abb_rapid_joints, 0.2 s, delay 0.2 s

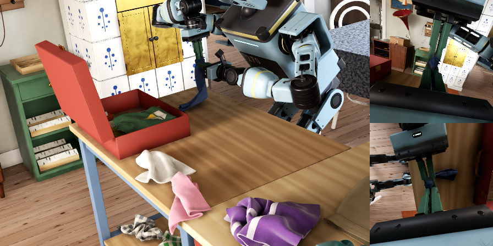R joints 141 20 -76 108 111 -98 -7, 407 -21 205, -1 10 -100, 99 15 0, 4. L joints 101 51 -80 134 -121 0 -166, 405 -11 170, 15 -99 7, -99 -15 0, 5. Torso joints 279. Base. Camera 1476 1839 791, -43 -82 -38, -86 50 -11
T_ROB_R: MoveAbsJ [141.0,19.9,-75.8,107.7,111.5,-97.9,-6.5], vmax, fine, tool0;
T_ROB_R: g_MoveTo 3.8;
T_ROB_L: MoveAbsJ [100.5,51.3,-79.9,134.4,-121.5,-0.2,-165.9], vmax, fine, tool0;
T_ROB_L: g_MoveTo 4.9;
Set_torso [279.0];
Set_base [0.0,0.0,0.0];

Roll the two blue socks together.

T_ROB_R: MoveAbsJ [141.1,19.9,-75.6,107.5,111.7,-98.1,-6.6], vmax, fine, tool0;
T_ROB_R: g_MoveTo 39.8;
T_ROB_L: g_MoveTo 0.0;
Set_base [0.2,0.2,0.0];
